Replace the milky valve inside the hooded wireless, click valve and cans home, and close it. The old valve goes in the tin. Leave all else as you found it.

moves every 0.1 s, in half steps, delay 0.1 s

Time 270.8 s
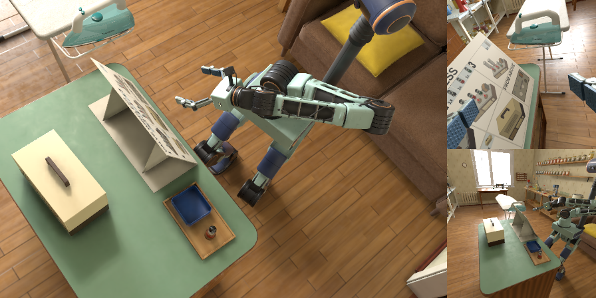C562 R525807462425547546553502585138e666777428

hold
R500494500
R500480500e500482500
R500466500e500464500
R500454500e500454500
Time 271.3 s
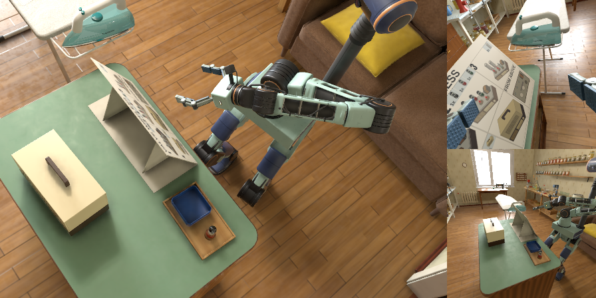C562 R525805462425547546553502585138e666775428

R500452500e499454502
R500452500e499456502
R500464500e501462498
R500480500e500472496
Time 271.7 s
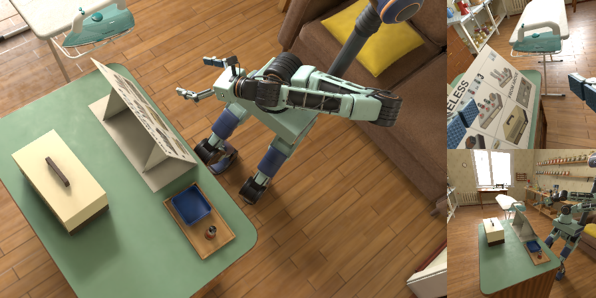C562 R525794462425547546553502585138e666765428

hold
hold
hold
hold
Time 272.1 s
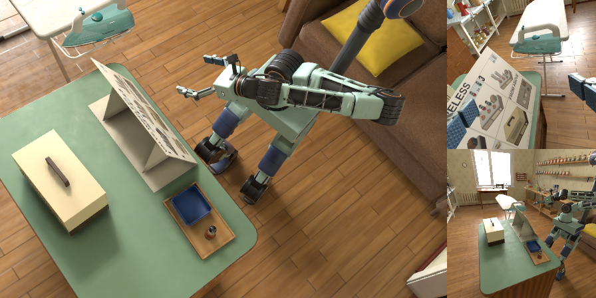C562 R525792462425547546553502585138e666762427

hold
R497498501
R492496503502500501500
R482492508504500502500e485484494
R469486513506498502500e473472493
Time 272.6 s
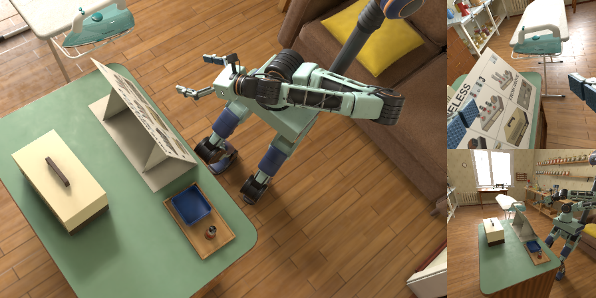C562 R524792462425547546553501585138e665761427

R456482517507498503500e462462488
R445478518508496506500e450456486
R432478517510492506500e439448490
R421482517509490504500e426442491
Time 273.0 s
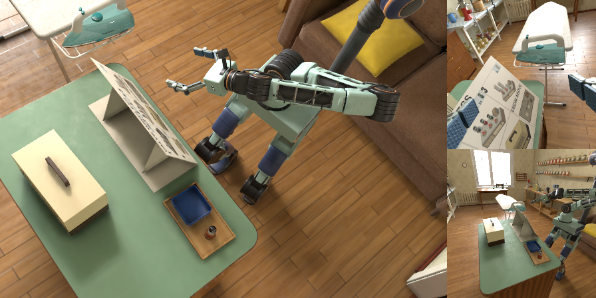C562 R515788466423543547551498586138e656753425

R413486516507486503500e417438496
R407492511503480503500e411434506
R404500506499476502500e405434519
R404506501494472500500
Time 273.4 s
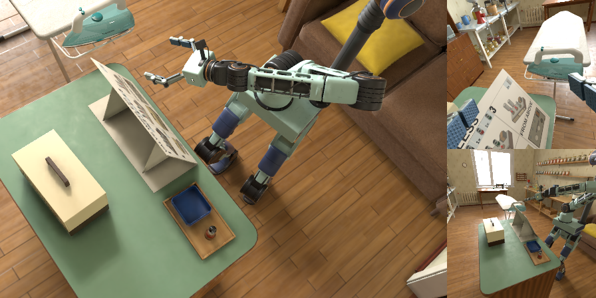C562 R496785469418539541543495590138e638739424

R411512495487468499500
R419516492481466499500e406442554
R432518487477464497500e413446563
R444518483474464496500e420450577
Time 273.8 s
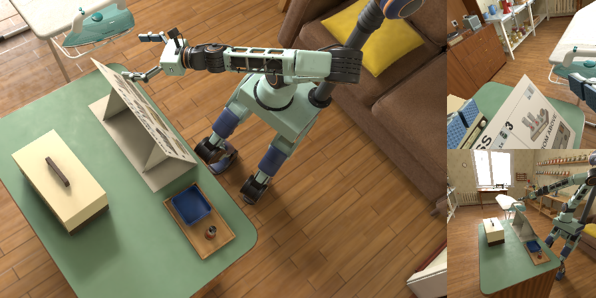C562 R478787469412541523525500597138e617725433

R459510483469464496500e432456586
R476504484467466497500e443464589
R489496485468468498500e456470590
R501490487468468498500e467478590
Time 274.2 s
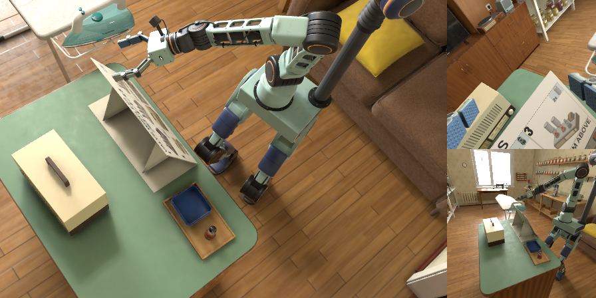C562 R466789466412545486497523597138e601715451

R509484493471472497500e475484585
R515482495475476498500e486488576
R517482496479480498500e490492565
R517482501481482499500e495496554
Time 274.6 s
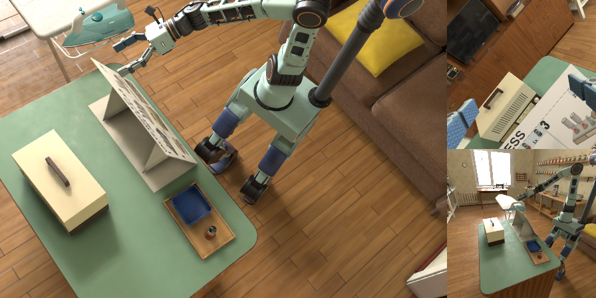C562 R468787464418540459478543588138e596711469

R516486502486486498500e498498542
R513490501492492499500e501498529
R505494498496496500500e502498516
Re500500506
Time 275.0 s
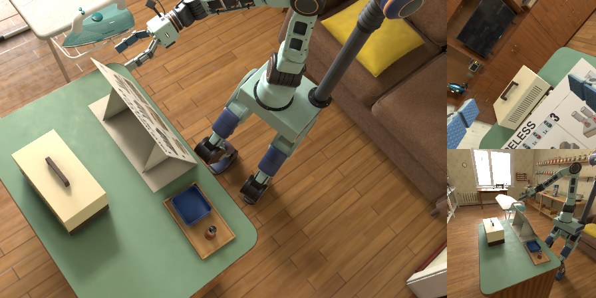C562 R471783465423536447470552580138e595711477

R499500502500500500500
hold
hold
hold
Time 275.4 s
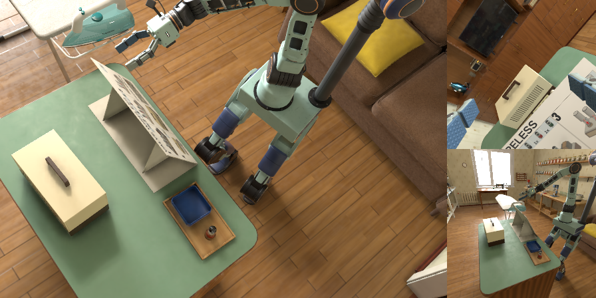C562 R471783464424536446469553579138e595711478

hold
R499498497500498500500
R498494495
R496490494502498501500e501500507
R494488489501496503500e503500514
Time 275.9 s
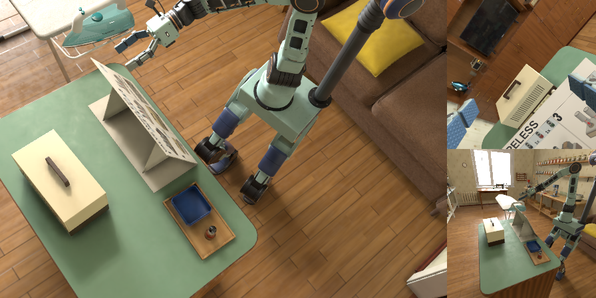C562 R471783464424536446468553579138e595711478

R492486488499496502500e500500515
R491486490501496503500
R492484484501494503500
R489484485502494501500e496502520
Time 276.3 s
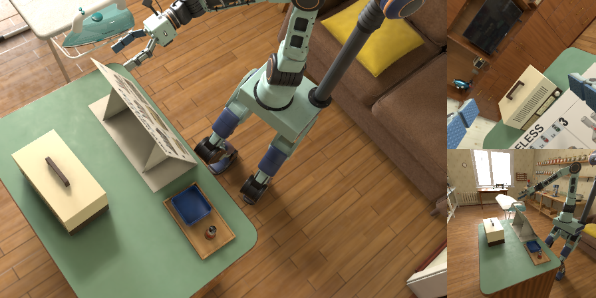C562 R469780461425535444465551578138e595711481

R488484482502492501500e494502519
R485486479501492503500e491502522
R482488480502494501500e486504522
R482492480502494501500e484504522
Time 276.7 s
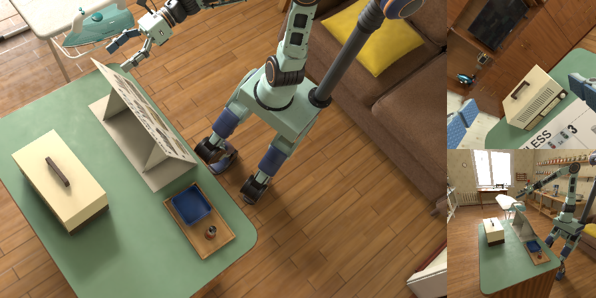C562 R467776457428535440460550577138e594711486

R481494477502492501500e481504520
R478498476503492499500e475506518
R474502474503494497500e472506516
R475508472505494498500e468508515
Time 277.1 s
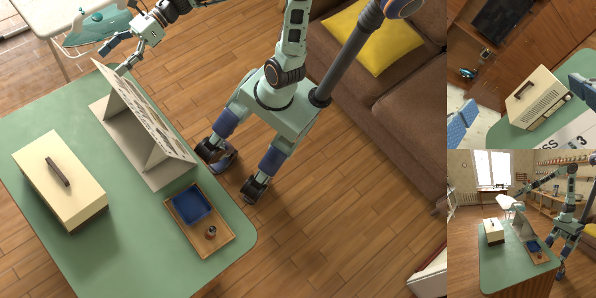C562 R462775452432536437456549575138e589712491

R474514470507492499500e466508510
R471520466507492499500e459510505
R470524464508494497500e457510499
R470528464510494498500e458512496
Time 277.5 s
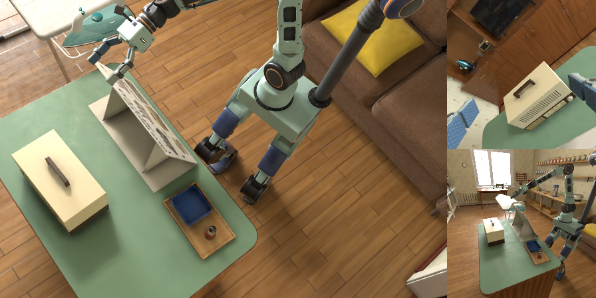C562 R456779445436541435453546575138e581714493

R472532458510494498500e457514489
R471538455512494498500e456514482
R472540454513494499500e455514477
R474542452515494500500e458514472
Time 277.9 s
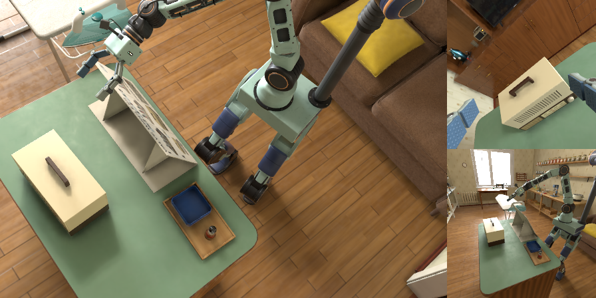C562 R449786436441547435450541576138e571717491

R478542450515494500500e460514466
R478542448515494500500e462516460
R480540448517492501500e466516458
R483538447518494503500e470516457
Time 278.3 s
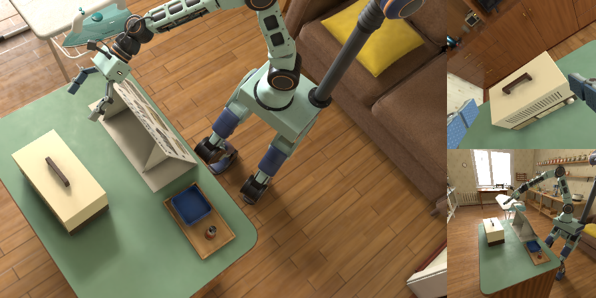C562 R444796425444555438446533577138e562721484

R485536448517494505500e475514455
R487532449516494504500e478516454
R489528448516494504500e482514454
R492526451515494506500e486514455
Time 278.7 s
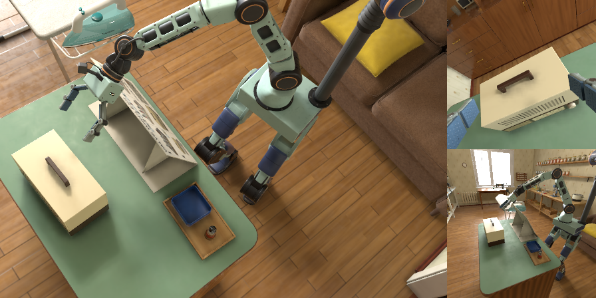C562 R440804414447561442440521577138e556724474

R495522455512494507500e492512458
R496518457513494505500
R495514459513494505500
R498514464510496506500
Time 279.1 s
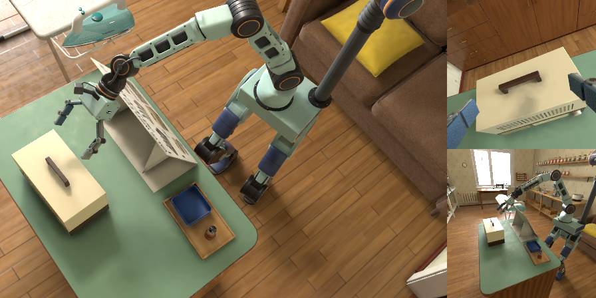C562 R439809403447565446436510576138e553727465

R498510469508496506500
R500506474507496505500e501506472
R500506478505496504500
R500504485503498503500
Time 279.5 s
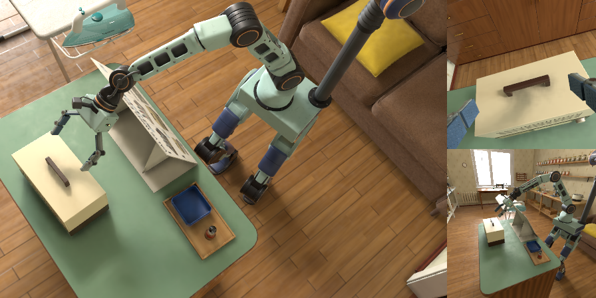C562 R438811396446567449433503574138e553729458

R499500493
R502500496502500501500
hold
hold
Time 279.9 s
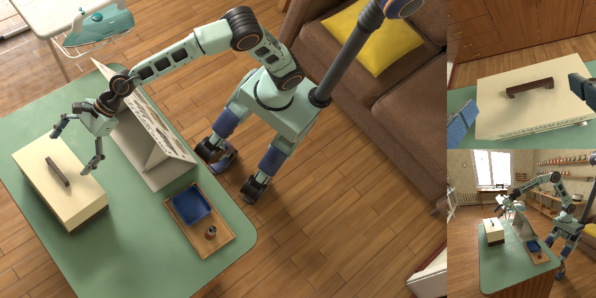C562 R438811394445567450432500573138e553729456

hold
R489514500
R479530498
R471548492
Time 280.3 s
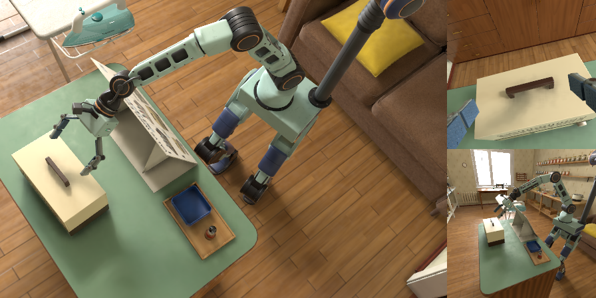C562 R438812394445567450432500574138e552730456

R469556487
R470556483
R473550482
R481536483
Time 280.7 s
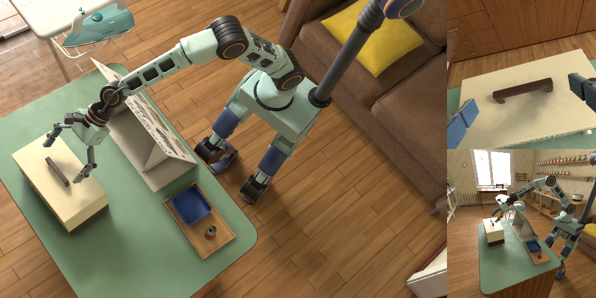C562 R431824391446567450432500573138e544738454

R488524488
R494510493
R498504499
hold
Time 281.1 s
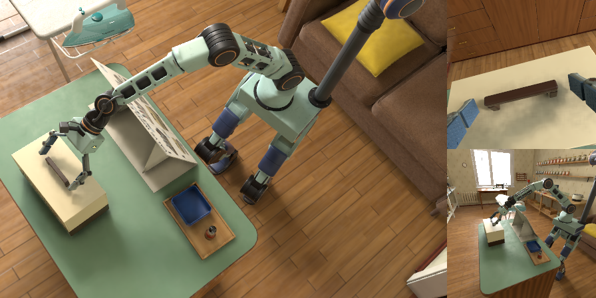C562 R428830389445567450432500573138e540743452

R502500501498500499460
R500500500498500499460
R500500500500500500460
R501500498500500500460
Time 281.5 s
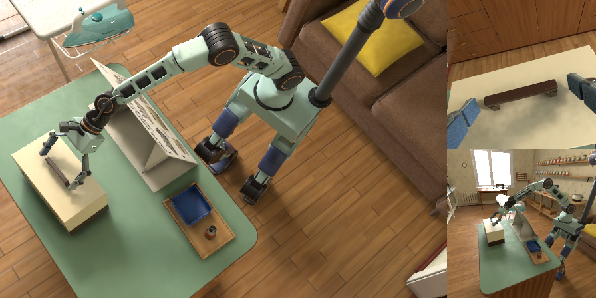C562 R428830389445567449432501574131e540743453

hold
hold
hold
hold
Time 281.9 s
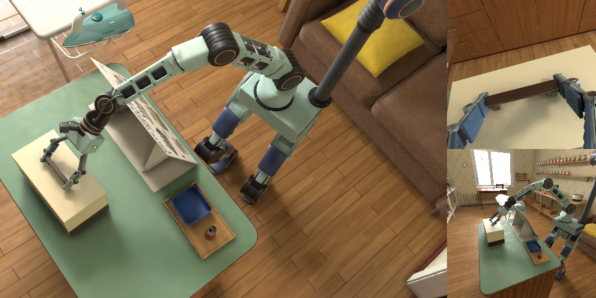C562 R428830389446567449432501574104e540743453

hold
hold
R500488500
R500476500
R500454500
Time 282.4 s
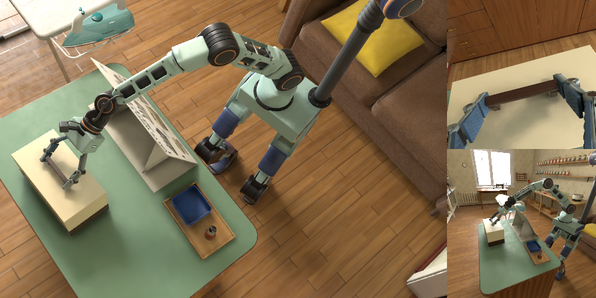C562 R428829389446567449432501573103e540743453

R499440502
R499424502
R500418500
R500422500
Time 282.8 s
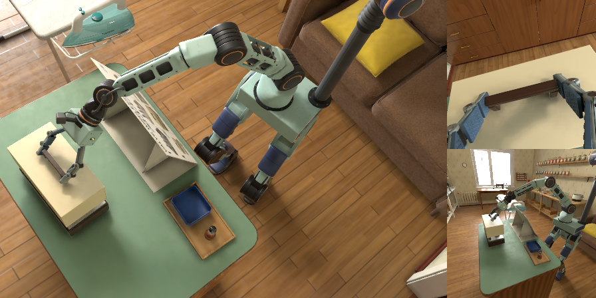C562 R428815389446567449432501574103e544739451

R502436496
R515448480
R531456461
R545462443
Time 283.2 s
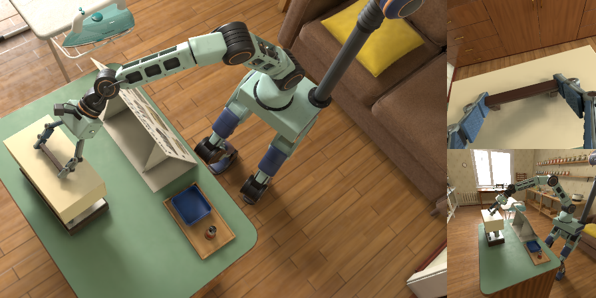C562 R430802386446567449432501574103e549735449

R555464430
R562468424
R565472421
R565482423
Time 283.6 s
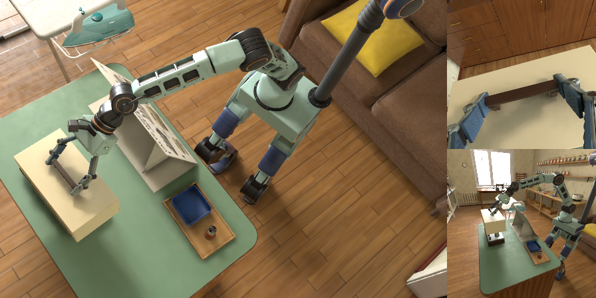C562 R443795370445567450433500574103e559732442

R565492423
R567502422
R568510424
R569522427
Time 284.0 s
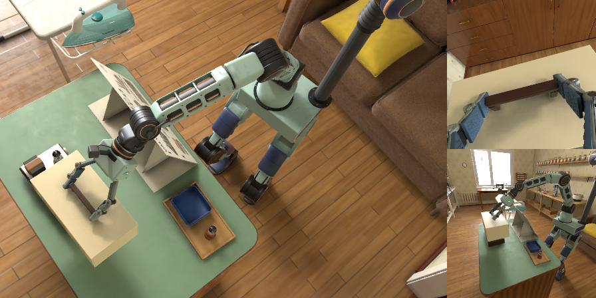C562 R455794355445567450432500574103e569731434

R567536433e547518450
R562550439e542522450
R559560447e531520461
R552574459e521518470
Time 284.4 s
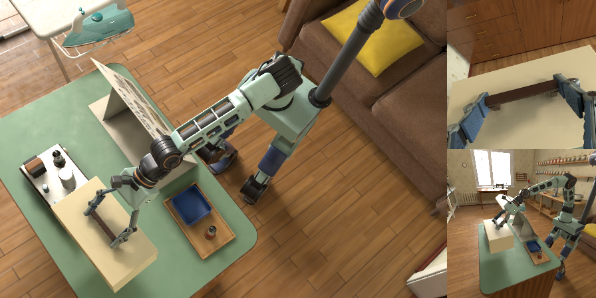C562 R472804338445567449432500574103e579734424

R547584465e512520472
R539590475e501522477
R532592485e491524481
R524594495e478522486
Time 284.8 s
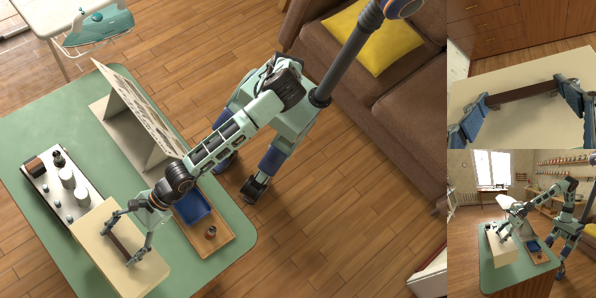C562 R480820331445566449432500574103e582739418

R517588501e469520491
R510566502e469518496
R504546502e475514498
R502528501e482510497
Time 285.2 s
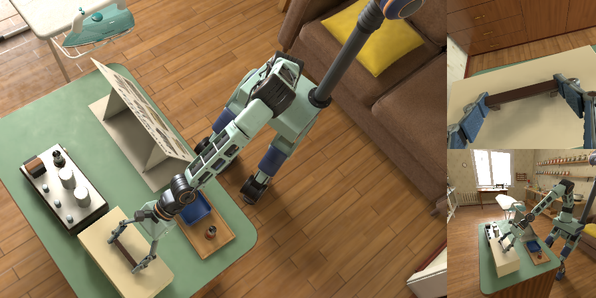C562 R484841330445566449432500574103e576744416

R502518501e486506498
R502508501e494502500
Re502504496
Re503502497
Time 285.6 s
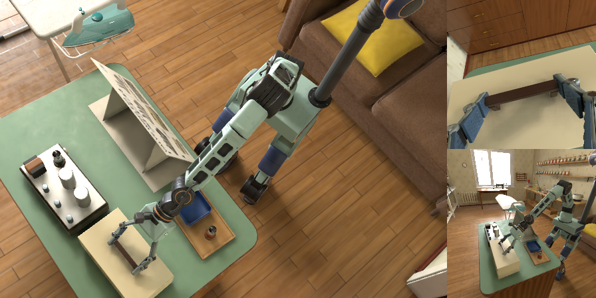C562 R484844330445566449432501574103e573745416

Re502502496
Re502500496
hold
hold
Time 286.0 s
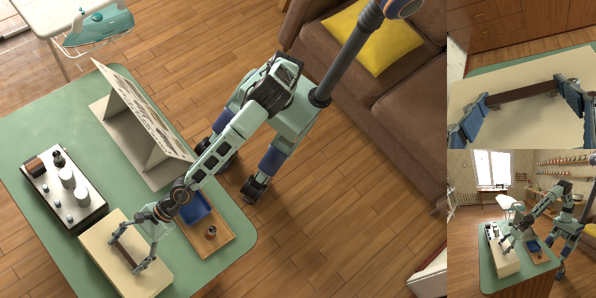C562 R484844330445566449432501574103e573745416

hold
R501504503503500499524e525510482
Re525510482
R500502500500500500500e509504493
